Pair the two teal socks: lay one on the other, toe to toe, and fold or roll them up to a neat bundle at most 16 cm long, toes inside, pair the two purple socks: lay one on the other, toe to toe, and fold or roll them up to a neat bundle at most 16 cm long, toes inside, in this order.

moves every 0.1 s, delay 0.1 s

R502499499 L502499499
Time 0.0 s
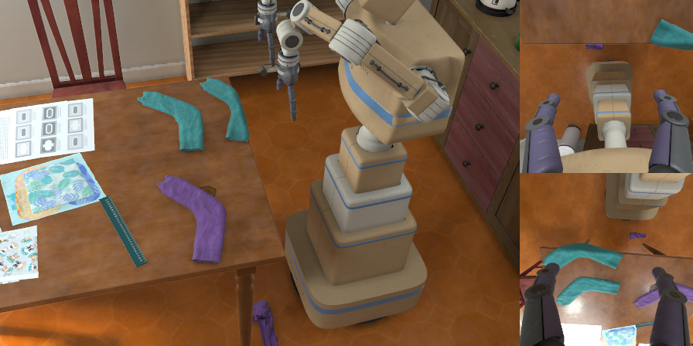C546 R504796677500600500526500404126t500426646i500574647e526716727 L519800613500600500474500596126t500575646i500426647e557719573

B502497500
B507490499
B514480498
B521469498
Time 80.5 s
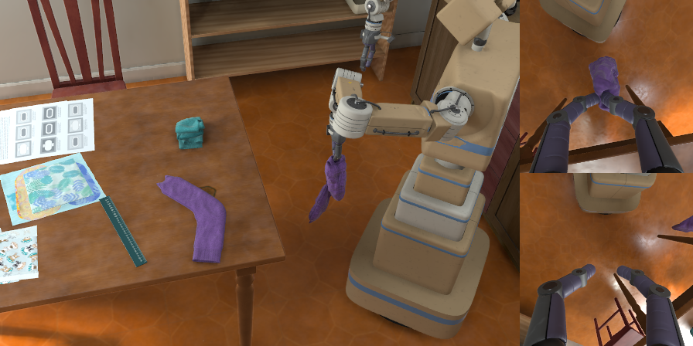C546 R600846727493597477454476415029t500477646i500522646e655768760 L563851614503600497504497400000t500500644i500484645e563766565

R503491505495494502500 L516458535502503501500t500476483i500538477e516452530
R503491505495494503500 L516459536502503501500t500474481i500541474e517460531
R503491505496494503500 L517459538502503501500e518466530
R503491504496495502500 L518461538502504501500i500540474e520469530
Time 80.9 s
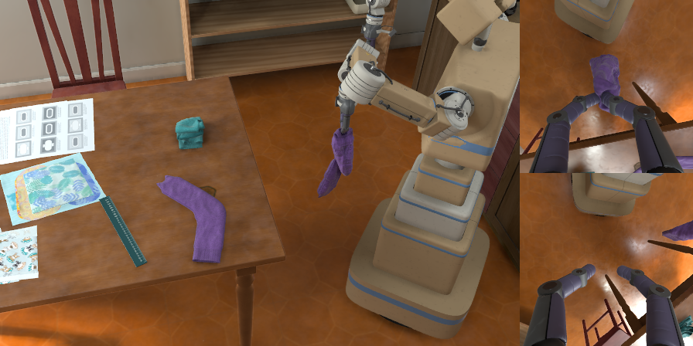C546 R600843729492595470462469413029t500477646i500522646e659767762 L570835629501600499500499400000t500500644i500484645e570748577

R503490504495495502500 L518462538502504501500t500479486i500534482e522472530
R504490504495494503500 L518462538502504501500t500484491i500526488e522478530
R504491505495494503500 L518463538504503500500t500487493i500521491e519483525
R503491505496495503500 L518463538507503499500
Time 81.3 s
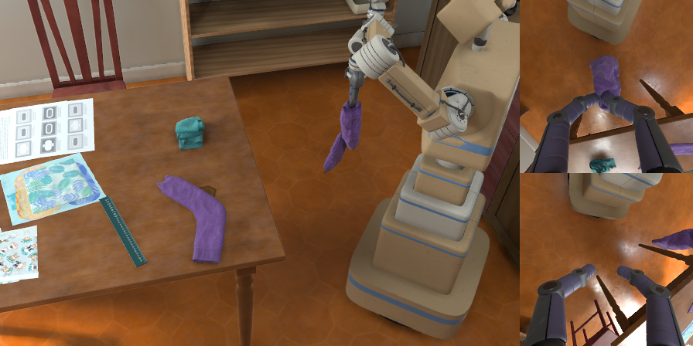C546 R602840731491592462470462412029t500477646i500522646e662767764 L577819646499600503495502400000t500500645i500484645e579738589

R502491504496495503500 L517463536509503499500
R502492503496495503500 L518462536511504498500t500487493
R502492502496495503500 L518462536512504498500t500485492i500523490
R502493502497496502500 L517463536512503498500t500486492
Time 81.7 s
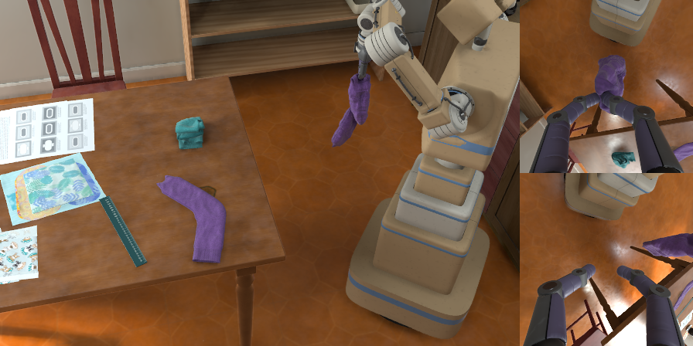C546 R602837733490590457478456413029t500477646i500522646e664767765 L584804662502599516490516402000t500500645i500484645e585733594

R502493502497497502500 L517462537512503499500t500487493i500521491
R502495502498497502500 L517463537512503499500t500484491i500526488
R502495500498498502500 L518463536512504499500t500486492i500523490
R501496500499498501500 L517464535511503499500t500484491i500526488
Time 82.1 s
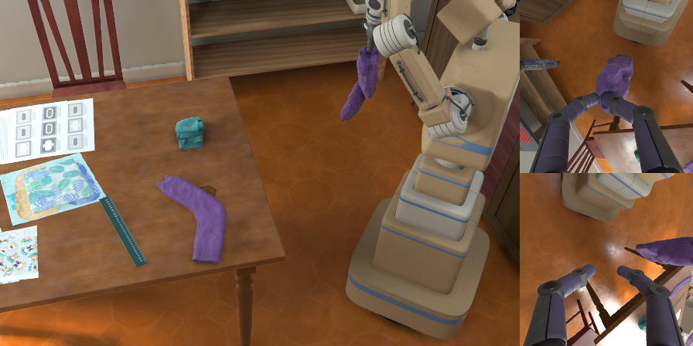C546 R603835734490588453483452414029t500477646i500522646e666766766 L591789678504595532486532406000t500500645i500484646e591730599

R501497499 L514470529510503499500t500481488i500530484
R501498499499499500500 L510479519507502499500t500478486i500534481
L505488509505501500500t500477484i500536479
R501498499 Lt500482489i500529486
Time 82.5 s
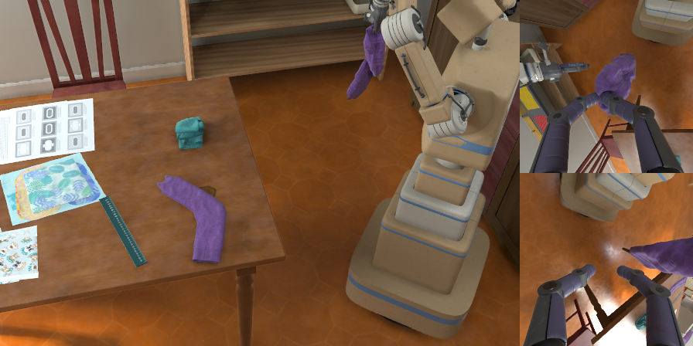C546 R603834735490587451485450414029t500477646i500522646e665766766 L595780688506591541484541410000t500500645i500484646e595729603

Lt500488493i500520491
hold
hold
hold
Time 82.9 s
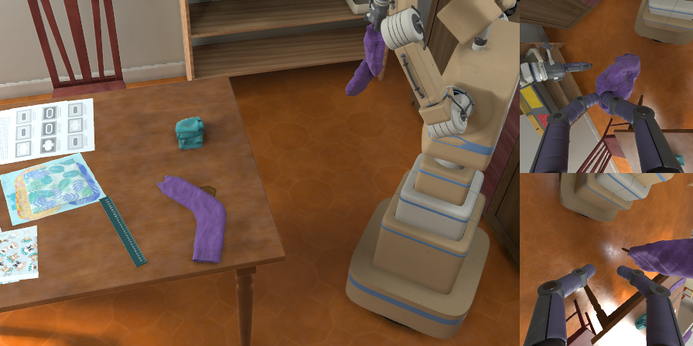C546 R603834735490587451485450414029t500477646i500522646e666766766 L595780688506591542483542411000t500500645i500484646e595729603

hold
R501499497 L501500497
hold
hold
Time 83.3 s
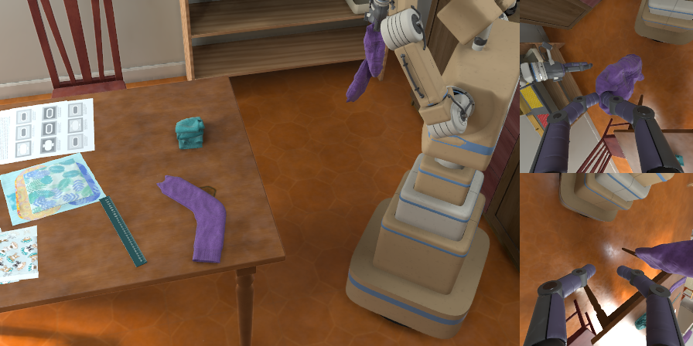C546 R603834734490587451485451414029t500477646i500522646e666766766 L595780688506591542484542411000t500500645i500484646e594729602

L501499498
hold
hold
hold
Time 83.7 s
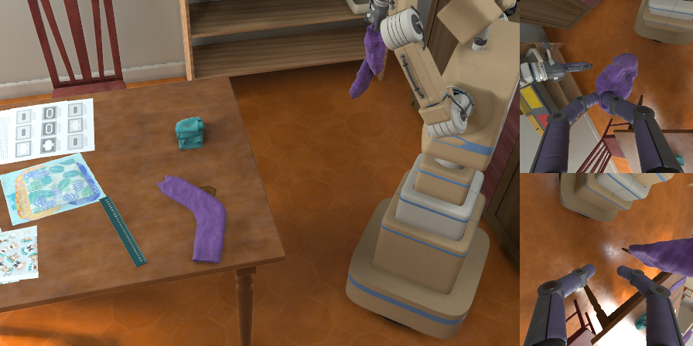C546 R603834734490587451485450414029t500477646i500522646e666766766 L595780688506591542484542411000t500500645i500484646e594729602

hold
B501500501
B504502503
B509504505
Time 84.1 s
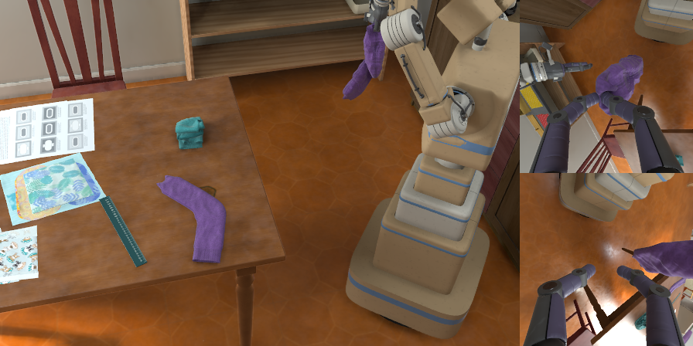C546 R602834734490587451485450414029t500477646i500522646e664766766 L594780687506591542484542411000t500500645i500484646e594729602

B514507508
B519509512
B523511515
B527513517
